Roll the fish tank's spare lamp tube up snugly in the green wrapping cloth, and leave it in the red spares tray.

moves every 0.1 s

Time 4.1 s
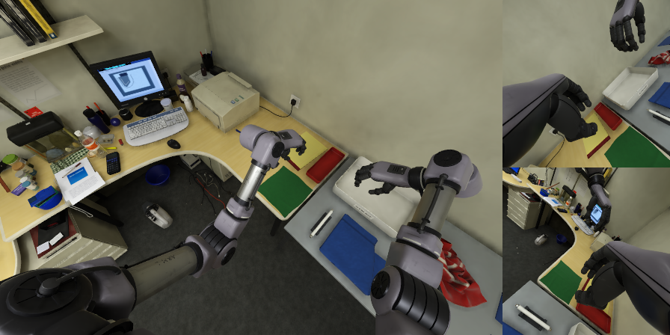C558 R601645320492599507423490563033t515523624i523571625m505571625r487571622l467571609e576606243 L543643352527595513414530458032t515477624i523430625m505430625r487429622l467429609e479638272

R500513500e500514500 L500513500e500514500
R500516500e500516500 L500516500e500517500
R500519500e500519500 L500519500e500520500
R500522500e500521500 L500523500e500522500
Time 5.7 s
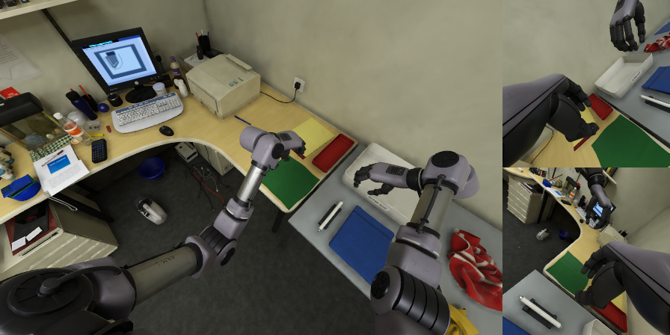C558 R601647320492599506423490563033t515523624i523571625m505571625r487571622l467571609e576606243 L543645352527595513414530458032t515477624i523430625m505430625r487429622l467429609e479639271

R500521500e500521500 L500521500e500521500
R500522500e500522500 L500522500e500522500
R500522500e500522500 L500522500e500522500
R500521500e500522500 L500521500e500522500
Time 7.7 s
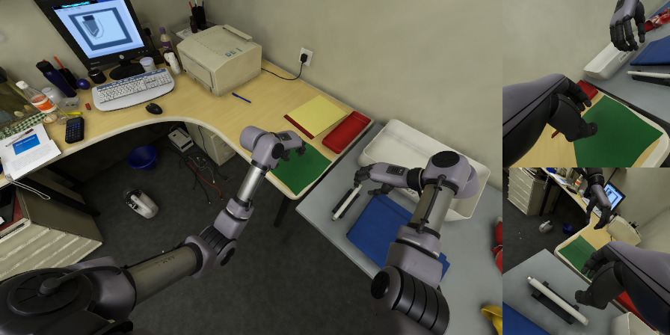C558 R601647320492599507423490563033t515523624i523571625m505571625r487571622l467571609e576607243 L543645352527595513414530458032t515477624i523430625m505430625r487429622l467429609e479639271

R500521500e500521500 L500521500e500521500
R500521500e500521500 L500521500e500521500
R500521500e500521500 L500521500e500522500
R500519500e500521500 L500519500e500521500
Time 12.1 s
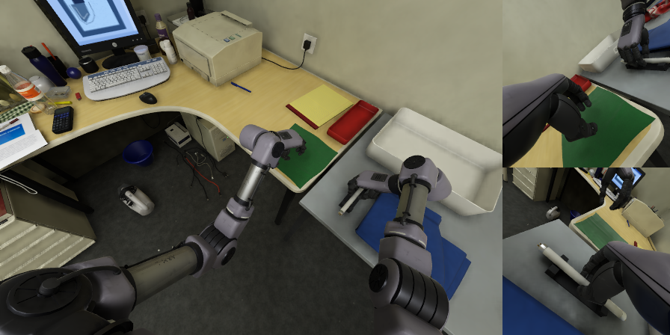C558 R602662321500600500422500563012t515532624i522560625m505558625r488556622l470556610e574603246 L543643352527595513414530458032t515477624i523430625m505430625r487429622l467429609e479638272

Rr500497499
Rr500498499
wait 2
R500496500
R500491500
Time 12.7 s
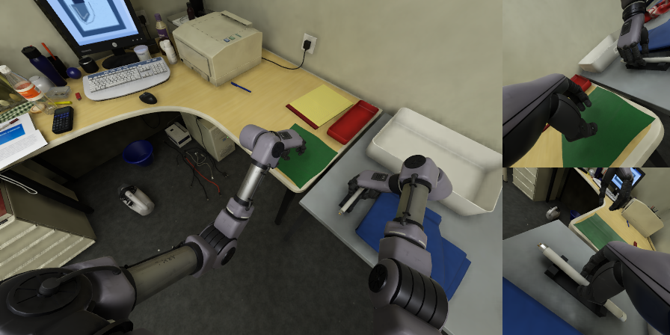C558 R602661321500600500422500563012t515532624i522560625m505557625r488556621l470554610e574603246 L543643352527595513414530458032t515477624i523430625m505430625r487429622l467429609e479638272

R500484500500502500500
R500481500500504500500
R501485500500511500500
R501491501500518500500
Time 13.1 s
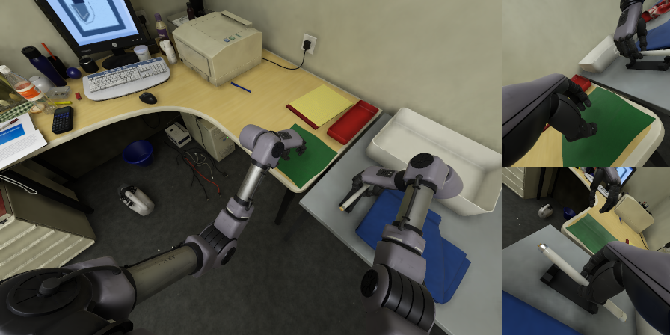C558 R602654321500600500430500572012t515532624i522560625m505557625r488556621l470554610e572609244 L543643352527595513414530458032t515477624i523430625m505430625r487429622l467429609e479638272

R501496501500522500500
R501499501500525500500
R501500501500527500500
R501500502500527500500
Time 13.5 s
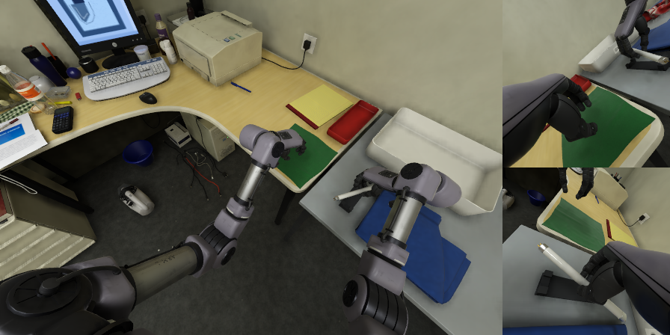C558 R602654321500600500462500592012t515532624i522560625m505557625r488556621l470554610e566620239 L543643352527595513414530458032t515477624i523430625m505430625r487429622l467429609e479638272

R502500502500527500500
R502501502500527500500
R502501501500527500500
R501500501500527500500
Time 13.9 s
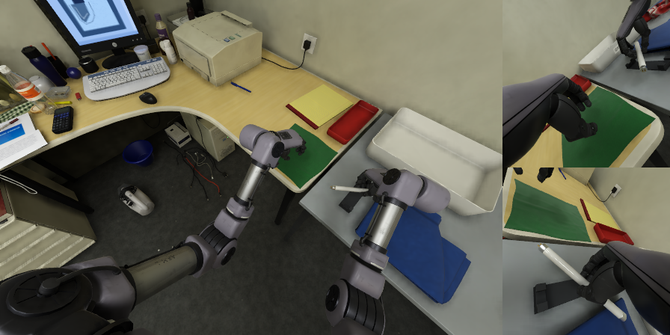C558 R603654322499600500501500600012t515532624i522560625m505557625r488556621l470554610e558626237 L543643352527596513414530458032t515477624i523430625m505430625r487429622l467429609e479638272

R501500502500526499500
R501500502500526499500
R502501501500527499500
R502501501500527500500
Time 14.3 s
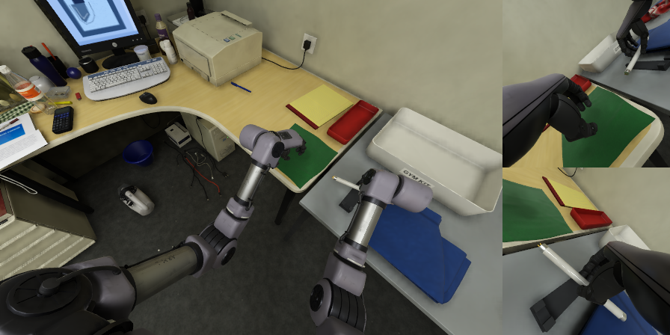C558 R604654322500600501539500592012t515532624i522560625m505557625r488556621l470554610e550628238 L543643352527595513414530458032t515477624i523430625m505430625r487429622l467429609e479638272

R501502502500525500500
R501503502499521499500
R500505501499514499500
R500505501500508500500
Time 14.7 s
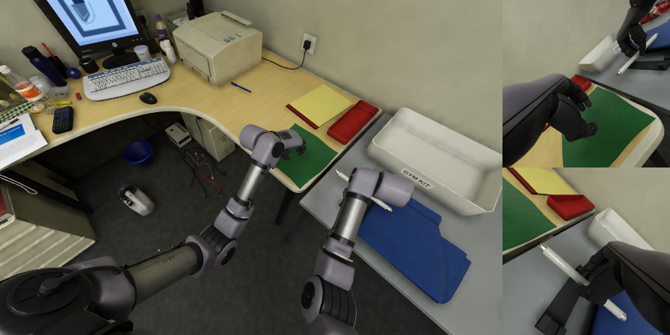C558 R604655323500600500562500578012t515532624i522560625m505557625r488556621l470554610e545627240 L543643352527595513414530458032t515477624i523430625m505430625r487429622l467429609e479638271

R500504500
hold
hold
hold
B500506500
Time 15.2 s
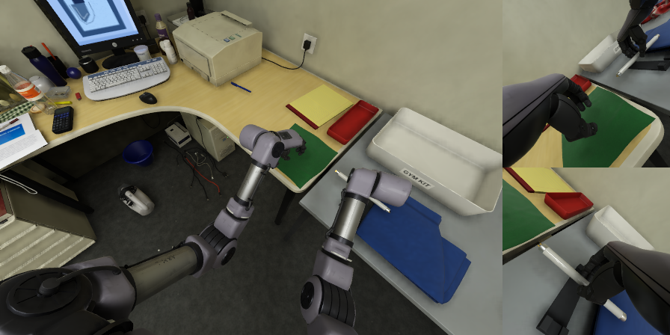C558 R604656323500600500564500577012t515532624i522560625m505557625r488556621l470554610e545628240 L543643352527595513414530458032t515477624i523430625m505430625r487429622l467429609e479638272

B500516499
B501529498
R497500502500500500500 B501540498
B501550498
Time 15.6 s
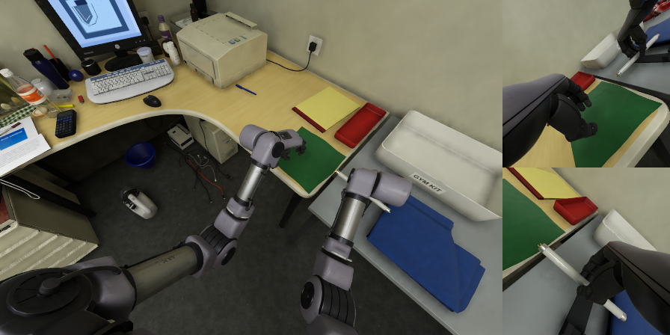C558 R605656323500600500564500577012t515532624i522560625m505557625r488556621l470554610e547628238 L543643352527595513414530458032t515477624i523430625m505430625r487429622l467429609e481638270

B501558498
R498501501 B501563498
Rt501513496m500494497r500499500 B501565497
B501566497
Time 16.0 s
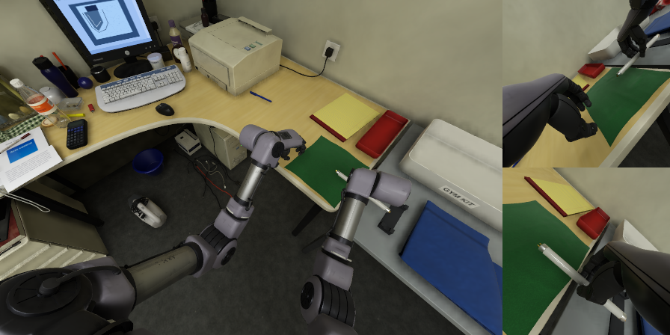C558 R604656323500600500564500577012t515532624i522560625m505557625r488556621l470554610e548627238 L543643352527595513414530458032t515477624i523430625m505430625r487429622l467429609e482638269

B501566497
B501562498
B502556498
B501549498
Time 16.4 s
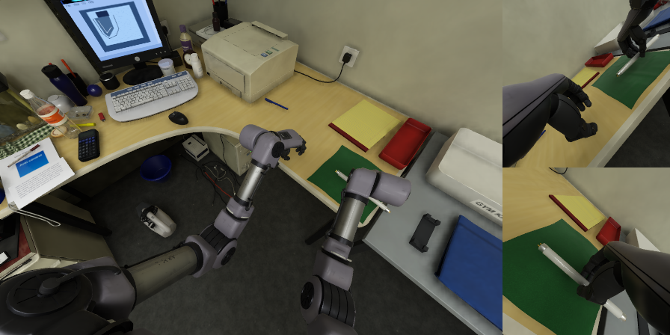C558 R604656323500600500564500577012t515532624i522560625m505557625r488556621l470554610e545627240 L543643352527596513414530458032t515477624i523430625m505430625r487429622l467429609e479638272

B501539498
B501529498
B500517499
L503500499
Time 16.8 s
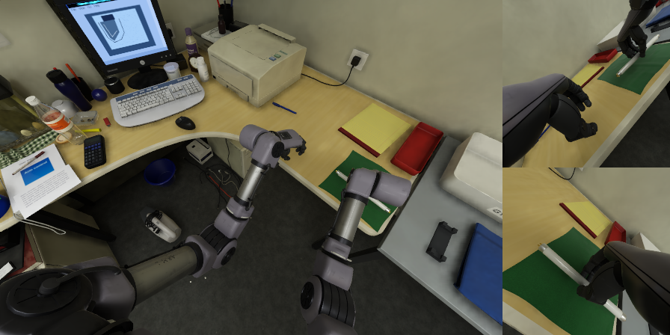C558 R604656323500600500564500577012t515532624i522560625m505557625r488556621l470554610e546628239 L543643353527595513414530459032t515477624i523430625m505430625r487429622l467429609e480638271

hold
hold
hold
hold
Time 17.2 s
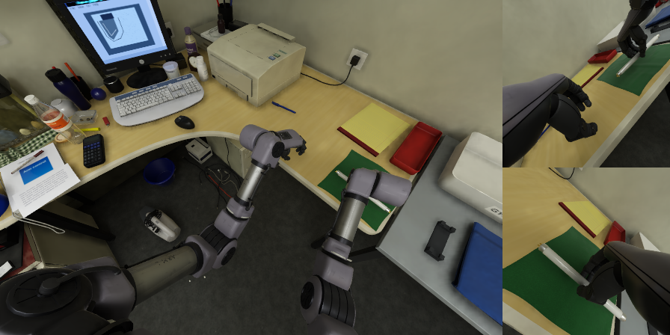C558 R605656323500600500564500577012t515532624i522560625m505557625r488556621l470554610e545628240 L543643352527595513414530458032t515477624i523430625m505430625r487429622l467429609e479638271

hold
hold
R501503500
R502508501
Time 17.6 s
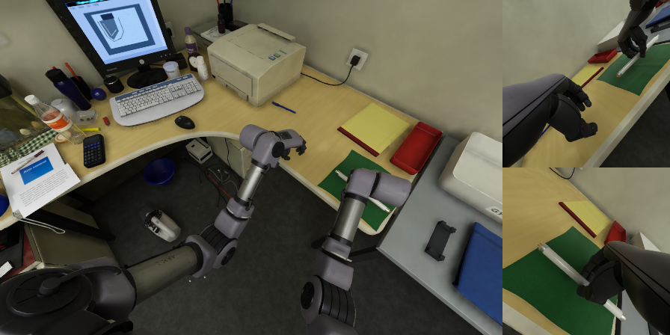C558 R605657323500600500564500577012t515532624i522560625m505557625r488556621l470554610e545628240 L543643352527595513414530458032t515477624i523430625m505430625r487429622l467429609e479638272

R503513501
R503516500
R502515500
R502512500
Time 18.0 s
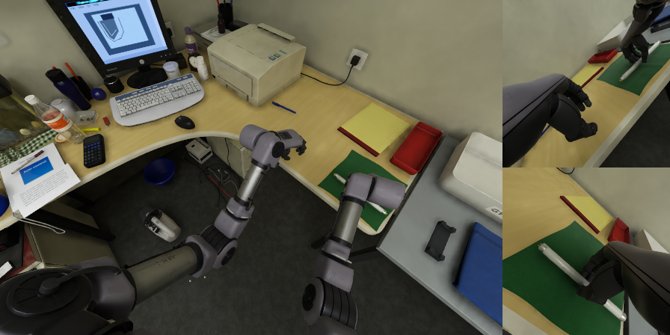C558 R606663323500600500564500577012t515532624i522560625m505557625r488556621l470554610e546628239 L543643352527595513414530458032t515477624i523430625m505430625r487429622l467429609e479638272

R501507501
R501504500
R500502500
hold
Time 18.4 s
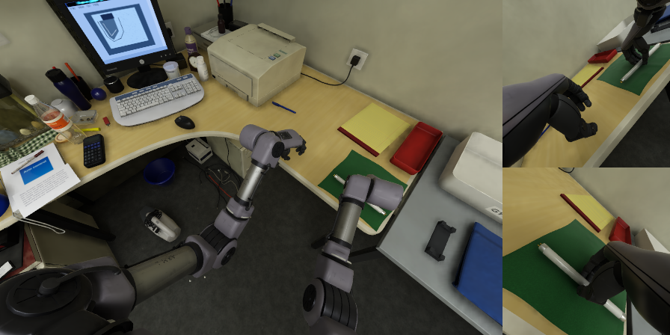C558 R606665323500600500564500577012t515532624i522560625m505557625r488556621l470554610e546629238 L543643352527595513414530458032t515477624i523430625m505430625r487429622l467429609e479638272

Rt501515496m500496499
hold
Rm500496498
Rt501509497i500497499m500500499r500502500l499504500
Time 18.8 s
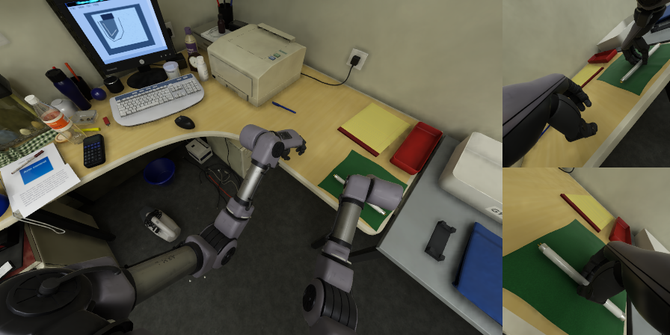C558 R606665323500600500564500577012t515532624i522560625m505558626r488556622l470555610e546629238 L543643352527595513414530458032t515477624i523430625m505430625r487429622l467429609e479638272

Rt500499499i500505500m500507499r500504500l498508500
Rt500492500i501510500m500509499r499510500l497516500
Rt500490500i501510500m500510500r499509500
Rm500508500r499510500
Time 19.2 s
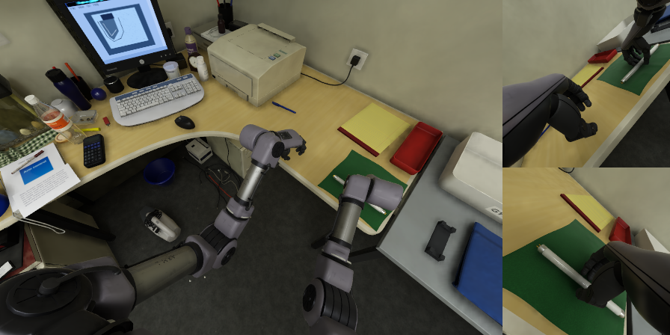C558 R606665323500600500564500577026t515527624i522568625m505566625r488564622l467568610e546629238 L543643352527595513414530458032t515477624i523430625m505430625r487429622l467429609e479638272

Rt500496500i500502500m500504500
Rm500501500
hold
R500499500
hold
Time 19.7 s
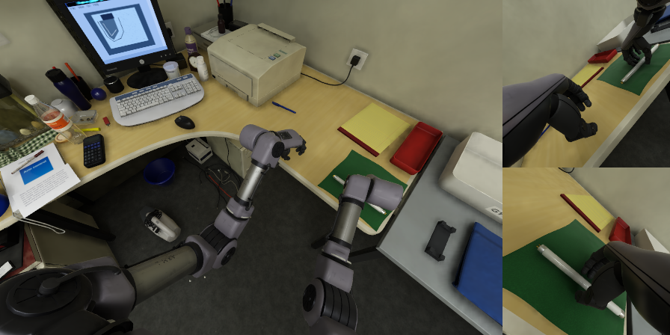C558 R606665323500600500564500577033t515523624i523570625m505570625r487570622l467571610e546629238 L543643352527595513414530458032t515477624i523430625m505430625r487429622l467429609e479638272

R500498500
R500496500
R500489500
R499483500500499500500
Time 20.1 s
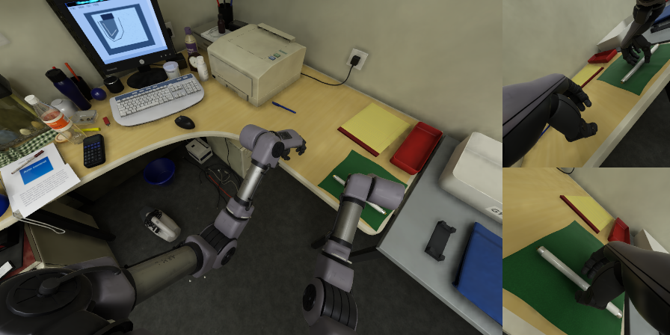C558 R606662323500600500564500577033t515523624i523570625m505570625r487570622l467571610e546628239 L543643352527595513414530458032t515477624i523430625m505430625r487429622l467429609e479638272

R498479499502495499500
R495478496504490498500
R492480494507485498500
R490483492509480497500
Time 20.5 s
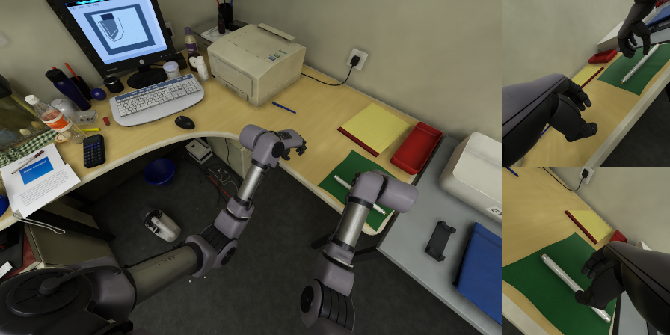C558 R604653322502600506553494585033t515523624i523570625m505570625r487570622l467571610e545630237 L543643352527595513414530458032t515477624i523430625m505430625r487429622l467429609e479638272

R490485492510477496500
R490485492510476497500
R490485492510476497500
R490486492509478497500
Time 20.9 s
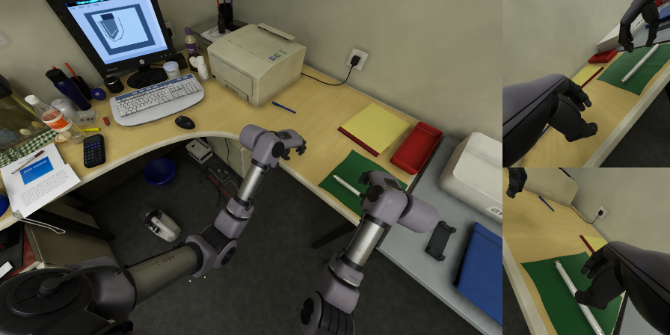C558 R600646319503598522521478595033t515523624i523570625m505570625r487570622l467571610e546636230 L543643352527595513414530458032t515477624i523430625m505430625r487429622l467429609e479638272

R492491494507483498500
R495494496505489499500
R498497498502494500500
hold
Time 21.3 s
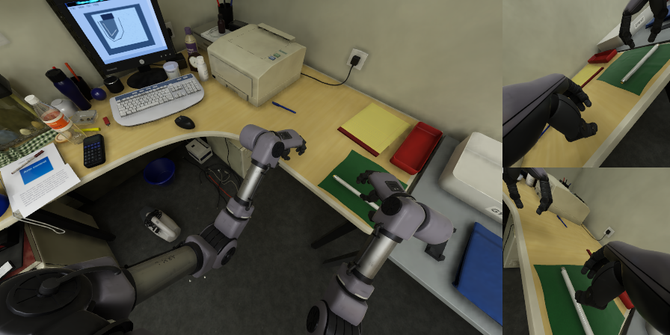C558 R597643318501596529503471596033t515523624i523570625m505570625r487570622l467571610e549638227 L543643352527595513414530458032t515477624i523430625m505430625r487429622l467429609e479638272

hold
hold
B500500499
B500501489
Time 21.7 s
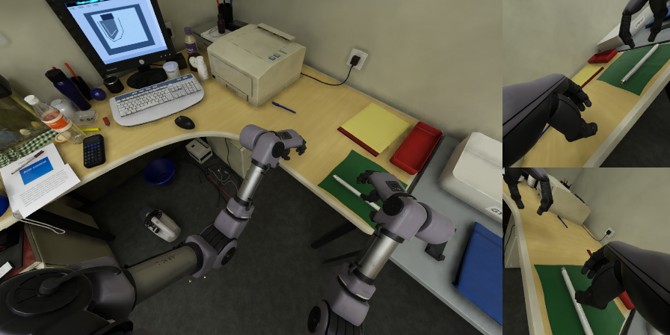C558 R597643318501596529502471596033t515523624i523570625m505570625r487570622l467571610e550638227 L543643352527595513414530458032t515477624i523430625m505430625r487429622l467429609e479638272

B501504472
B502507455
B502509444
B502509441
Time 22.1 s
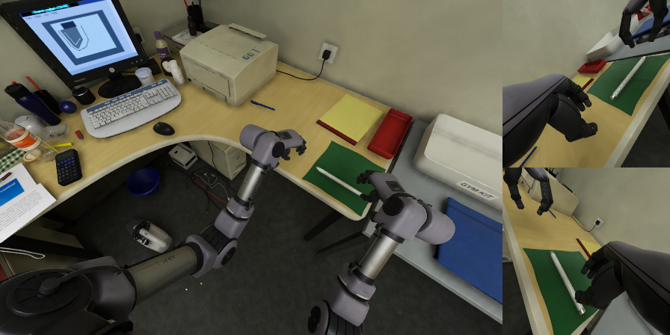C558 R597643318501596530502470596033t515523624i523570625m505570625r487570622l467571610e550638228 L543643352527596513414530458032t515477624i523430625m505430625r487429622l467429609e478638271

B502507448
B501505462
B501503481
hold
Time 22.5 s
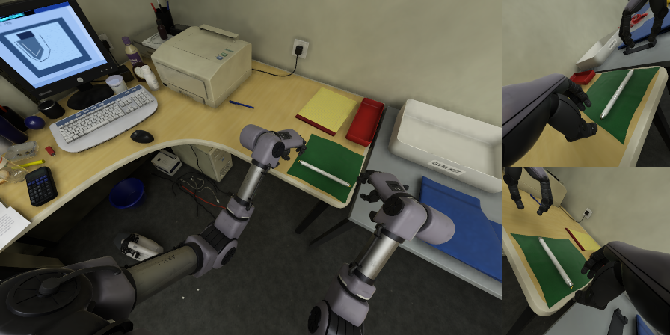C558 R597643318501596529502470596033t515523624i523570625m505570625r487570622l467571610e550638227 L543643352527596513414530458032t515477624i523430625m505430625r487429622l467429609e479638272

hold
hold
hold
hold
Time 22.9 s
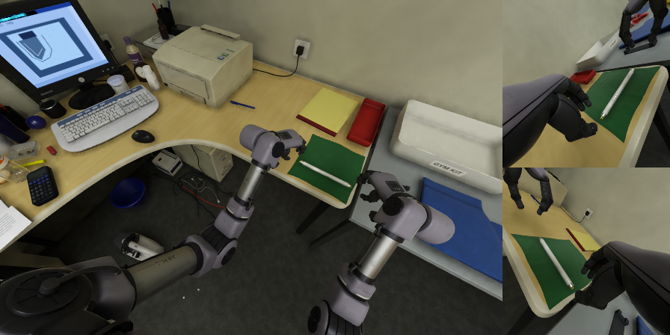C558 R597643318501596529502471596033t515523624i523570625m505570625r487570622l467571610e550638227 L543643352527595513414530458032t515477624i523430625m505430625r487429622l467429609e479638272

hold
R498505502497500500500 L502505499499500502500
R496510503494500500500 L505510497497500505500
R493518506490500500500 L509518496495500510500
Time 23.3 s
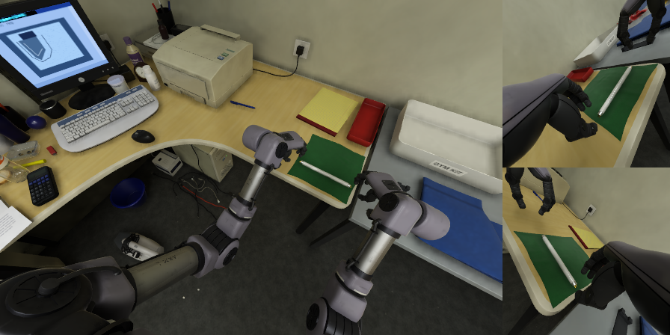C558 R596646318501597524502476597033t515523624i523570625m505570625r487570622l467571610e549637228 L544646352522597510413524458032t515477624i523430625m505430625r487429622l467429609e481638271

R491525508486500500500 L512525494494500513500
R490527508485499500500 L512527494494500513500
R491528507487499500500 L510528494494500513500
R494525504491500500500 L506525497496500509500
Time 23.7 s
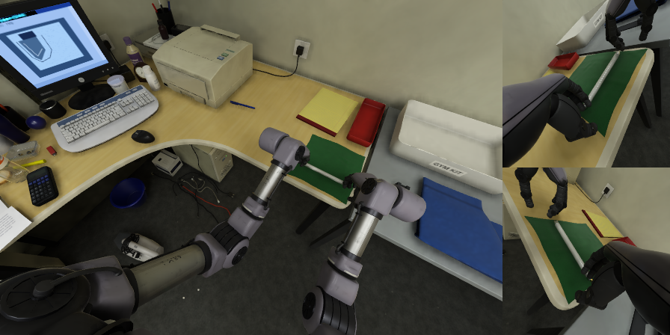C558 R592658321500600504501496600033t515523624i523570625m505570625r487570622l467571610e546633234 L548658349503600501410503457032t515477624i523430625m505430625r487429622l467429609e488633272

R497522502494500500500 L504522498498500506500
R499516501496500500500 L501516499
R500510501 L501510500499500501500
R500504500
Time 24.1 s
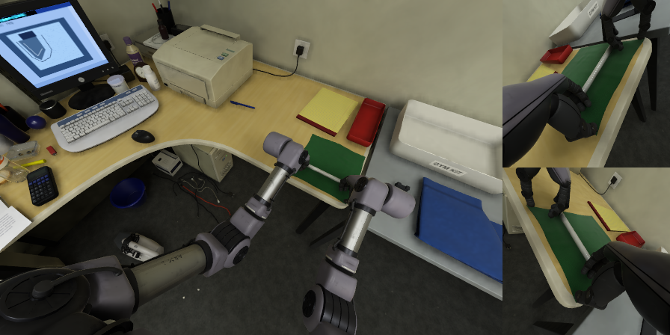C558 R592664321500600499502501600033t515523624i523570625m505570625r487570622l467571610e546632235 L548664349499600499410499456032t515477624i523430625m505430625r487429622l467429609e488632272

L500501500
hold
hold
hold
R500502500 L500502500
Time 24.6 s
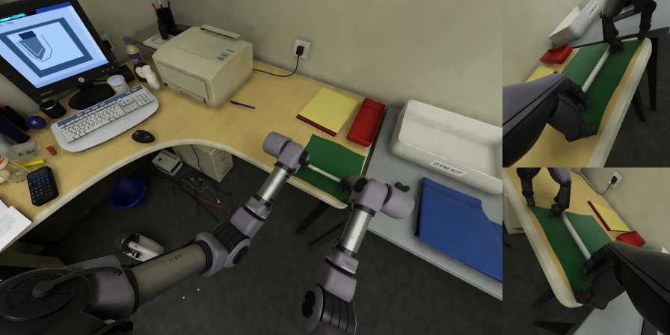C558 R592664321500600499502501600033t515523624i523570625m505570625r487570622l467571610e546632235 L548664349499600499410499456032t515477624i523430625m505430625r487429622l467429609e488632272

R500503500 L500503500
R500504500 L500504500
R500504500 L500504500
R500505499 L499505500
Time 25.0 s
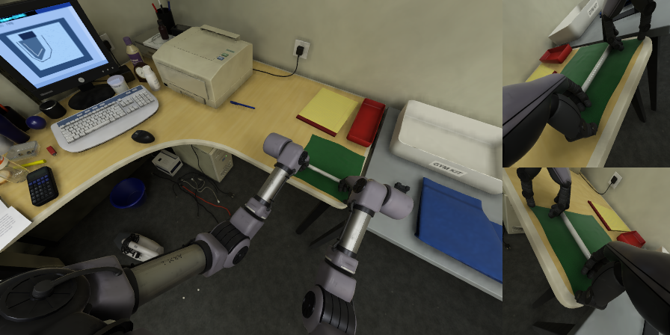C558 R592665321500600500502500600032t515523624i523570625m505570625r487570622l467571610e546632235 L548665349500600499410499456032t515477624i522431625m505430625r487429622l467429609e488632272

Rt500501500
Rm500501501 L498505499500500501500
Li500498500
Ri500502501
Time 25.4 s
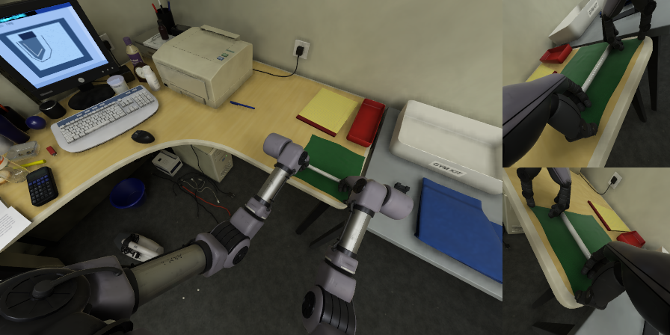C558 R592665321500600500502500600032t515523624i523569625m505569625r487570622l467571610e546632234 L548665349499600500410499456032t515477624i522431625m505430625r487429622l467429609e488632272

Rm500502501
Rt500502501i500500501m500499501r500498500l500498500 L499505499t500498500i500500501m500501500r500502500l500502500
R500504500t500505500i500496500m500495500r500495500l501495500 L500504499t500495500i500503500m500504500r500505500l501505500
R500505501i500495500 L501504500i500504500
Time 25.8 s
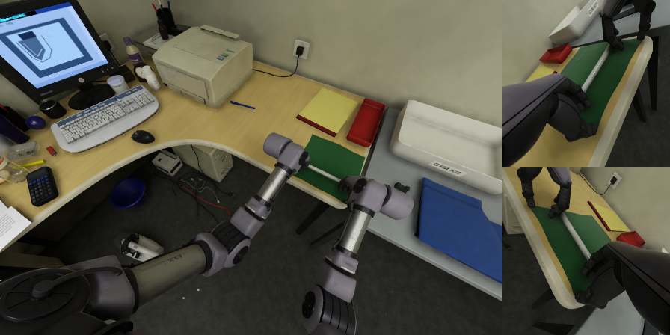C558 R592665321500600500501500600030t515524625i522568626m505568625r487569622l467569610e546632235 L549665349499600500410499456030t515476624i522431625m505431625r487431622l467430609e488632272

R500505501t500506500i499494500m500495500r500495500l501495500 L501504500i500504500m500504500r500505500l501505500
R499504501499500500500t500505500i500495500m500495500r500495500l501494500 L501504500t500496500i500504500m500504500r500505500l501505500
R499504501t500504500i500495500m500495500r500495500l501494500 L502504500t500496500i500504500m500504500r500505500l501505500
R500505501t500505500i499494500m500495500r500495500l501494500 L502504500t500496500i500504500m500504500r500505500l501505500
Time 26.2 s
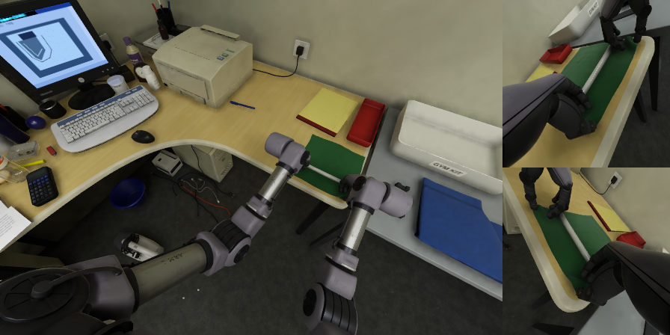C558 R592665323500600499501501600018t515529625i522562625m505562625r488562622l469562610e547631236 L550665349499600500410499457020t515472624i522436625m505436625r488437622l469437609e489631273

R500505501499500500500t500505500i499495500m500495500r500495500l501494500 L501505500t500496500i500504500m500504500r500505500l501506500
R500505501t500505500i499494500m500495500r500495500l501494500 L501505500t500496500i500504500m500504500r500505500l501506500
R499505501t500505500i499494500m500495500r500495500l501494500 L502504500500499501500t500495500i500504500m500504500r500505500l501506500
R500505501t500506500i499494500m500495500r500495500l501493499 L502505500t500495500i500504500m500504500r500505500l501506500
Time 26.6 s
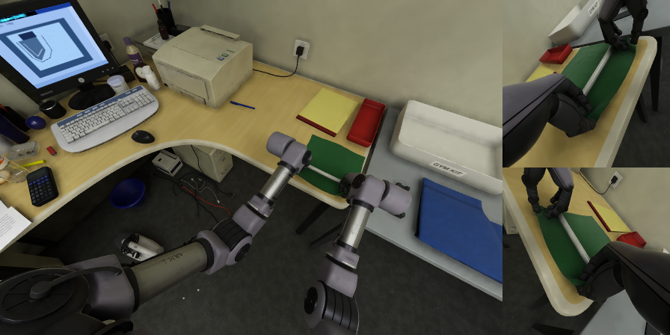C558 R592665324500600499501501600006t515534625i521556626m505556625r488556622l470555610e547630237 L551665350499600499410499456012t515468624i522441625m505441625r488443622l470444610e490630273

R500505500t500506500i499494500m500495500r500495500l501493499 L502505500t500495500i500504500m500504500r500505500l501506500
R500505500t500506500i499494499m500495500r500495500 L501504500t501495500i500504500m500504500r501506500l501506500
Rt500506500i500494499m500494500r500495500 Lt501495500i500504500m500504500r501506500
R499505499499500500500t501508498m500498499r500495500 Lt501494500i500504500m500504500r500505500
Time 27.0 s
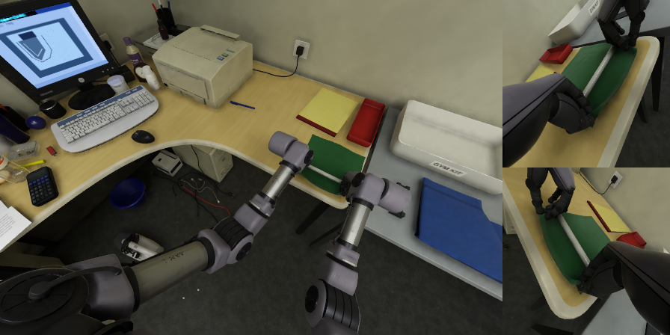C558 R592665325500600499501501600000t515538626i521551626m505551626r489550622l472548609e547629237 L552665351498600500410498456002t515463625i521445625m505446625r489450622l471450610e490629274

R499505498t502520493i499489496m500495497 Lt500494500i500505500m500504500
Rt504530487i499483493m500492495 Lt500494500i500505500m500505500
Rt504533485i498481492 L498505499t500498499i499506499m500505500
Rm500491495 Lt501491497m500502499
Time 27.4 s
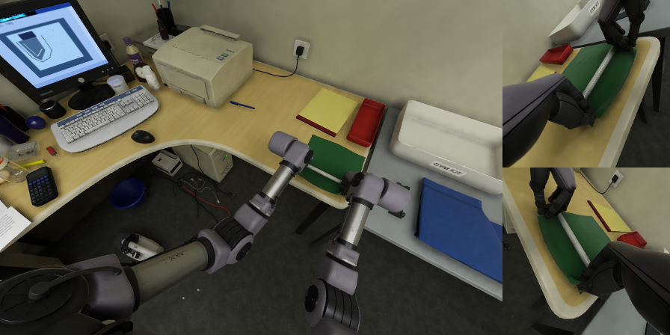C558 R592665325501600498501502600000t514539625i521551626m505551626r489547622l472548609e547629238 L552665351499600500410499456000t515462626i521448626m505449626r489453622l472451610e490629274

Lt502478492i499512496m500506497
Lt504468487i499516493m500508496
R500504498 L498504499t504465485i499518492m500509495
R500501498 L498502499
